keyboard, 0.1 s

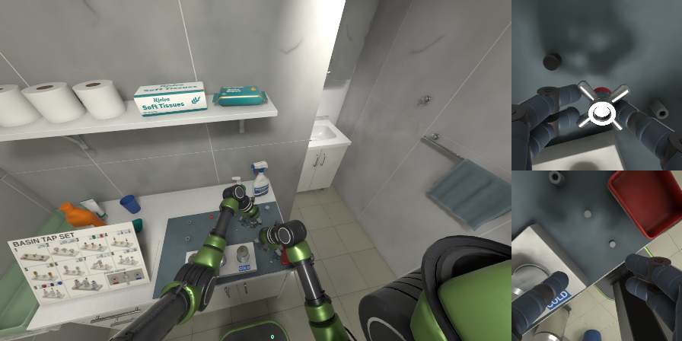R 51 755 295, -1 100 1, 92 1 -40, 51, tips 0 -35 145, 12 34 147, -12 34 146. L -26 804 446, 0 100 0, 97 0 -25, 28, tips 0 22 145, 12 -22 147, -12 -23 147. Base. Camera 1792, 0 69 73, 100 0 0

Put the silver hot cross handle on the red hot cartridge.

R> d10 f7 w19 L> a18 r11 s4 q4 x15
